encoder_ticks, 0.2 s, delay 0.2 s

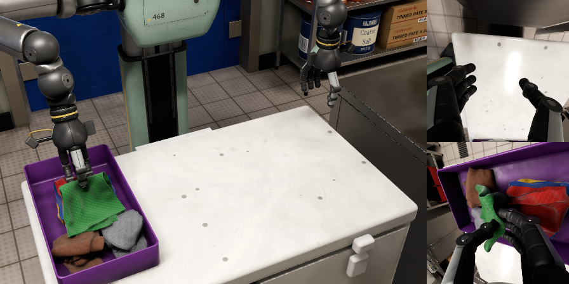R joints 121 79 -121 120 -67 -11 -51, 524 -404 969, 43 0 -90, -90 1 -43, 1, tips 0 -6 143, 23 5 145, 0 13 147, -23 6 145. L joints 128 48 -126 115 -75 19 -29, 481 281 1001, -1 1 -100, 100 -1 -1, 79, tips 0 49 145, 23 -48 147, 0 -48 147, -23 -48 147. Torso joints 717. Base. Camera 1491 -527 1780, -72 34 -60, 43 90 0
3424,2942,673,3412,1288,1918,1468,1,0,-6,143,23,5,145,0,13,147,-23,6,145,3502,2595,615,3354,1198,2267,1713,79,0,49,145,23,-48,147,0,-48,147,-23,-48,147,717,0,0,2048

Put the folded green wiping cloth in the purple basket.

3408,2973,665,3445,1289,1899,1466,0,0,1,140,23,5,144,0,4,144,-23,5,144,3502,2595,615,3354,1198,2267,1713,80,0,49,145,23,-48,147,0,-48,147,-23,-48,147,717,0,0,2048
